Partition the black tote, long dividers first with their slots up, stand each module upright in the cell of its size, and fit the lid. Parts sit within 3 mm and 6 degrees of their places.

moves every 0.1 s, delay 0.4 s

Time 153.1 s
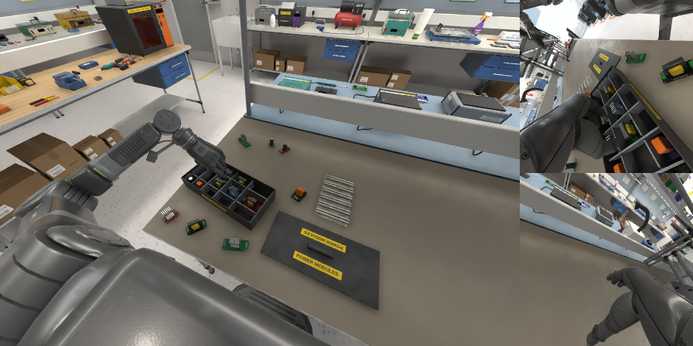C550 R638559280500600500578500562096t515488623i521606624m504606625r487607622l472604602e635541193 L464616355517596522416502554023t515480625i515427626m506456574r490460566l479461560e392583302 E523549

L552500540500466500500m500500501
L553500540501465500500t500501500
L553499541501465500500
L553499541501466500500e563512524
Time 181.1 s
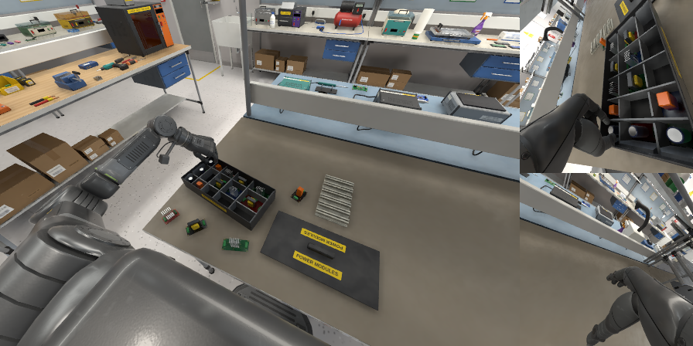C550 R638560280500600500578500562096t515488623i521606624m504606625r487607622l472604602e635541193 L451626379501595530400499504010t515471624i515436626m507456566r490458558l478459553e394588301 E523549

hold
L500495500t500505501
L499487500t500506501
L499475500
L500466500t499502501r500500501l501500501
L501466500t500497500m500500502r500500502l501501502
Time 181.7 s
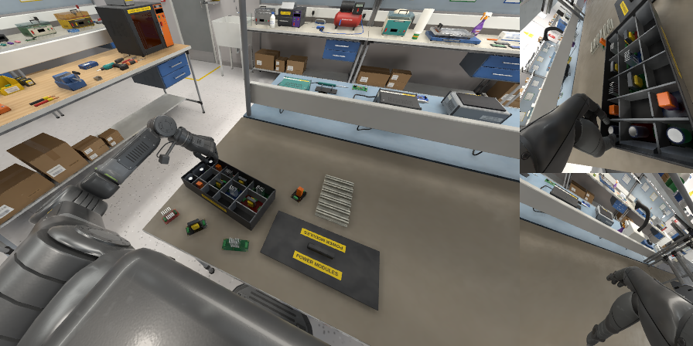C550 R638560280500600500578500562096t515488623i521606624m504606625r487607622l472604602e635541193 L451626379500595530400499504011t516472624i515436626m507456566r490458558l478459553e394588301 E523549

L501472500t500495500r500500503l501502503
L500483500r500500503l501502503
Lm499500502l501501503
Lr500500502l500500502
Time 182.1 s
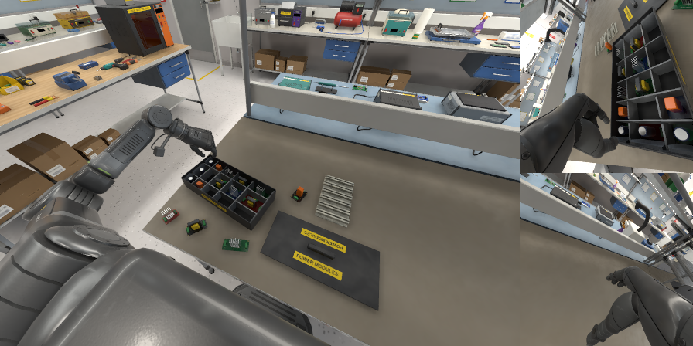C550 R638559280500600500578500562096t515488623i521606624m504606625r487607622l472604602e635541193 L451616379500595530400499504016t515477625i515435626m507456566r490458559l478459553e393584302 E523549

Lm500500502r500500502l500500502
Li500501499m500500502
Lm500500502r500501501l500500501 B499500502
Lm500500502r500501501l500499501 B492501513
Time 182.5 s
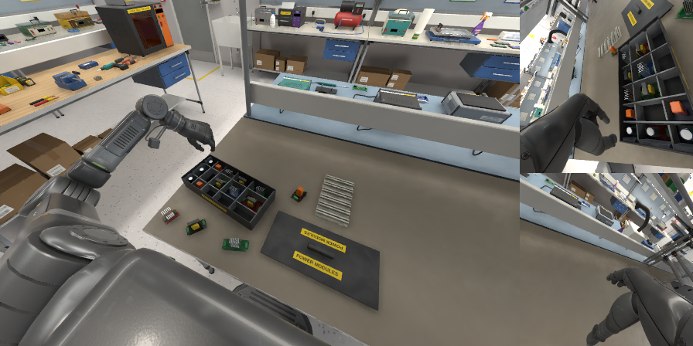C550 R638560280500600500578500562096t515488623i521606624m504606625r487607622l472604602e635541193 L451610379500595530400499504012t516472625i515434626m506456569r490458563l479461557e392582304 E523549

Lm500500502 B480502531
Lm500500502r500501501 B468502548
L496496495501500499500m500500502 B462503558
Lm500500502r500501501 B459503563
B461503560
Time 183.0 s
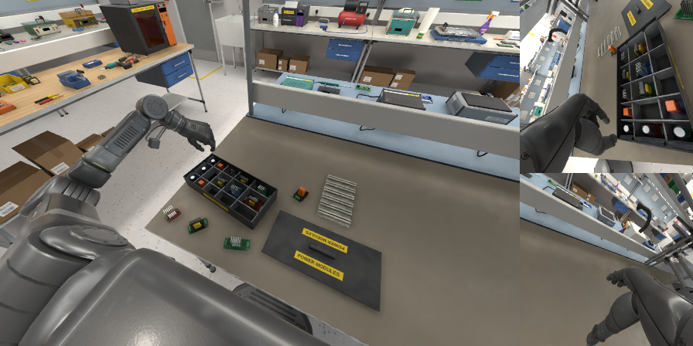C550 R638560280500600499578501562096t515488623i521606624m504606625r487607622l472604602e634541191 L451610379500596529400499504011t516472625i515435625m506456571r490459565l478461559e393581304 E523549

L503501502 B469502548
B480501532
B492500514
hold
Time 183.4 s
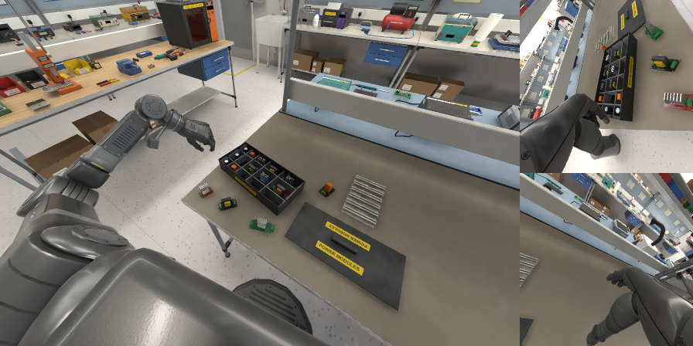C550 R638559280500600500578500562096t515488623i521606624m504606625r487607622l472604602e636541192 L451609379501595530400500504011t516472625i515435625m506457574r490460566l478461559e396581308 E523549

hold
hold
hold
hold
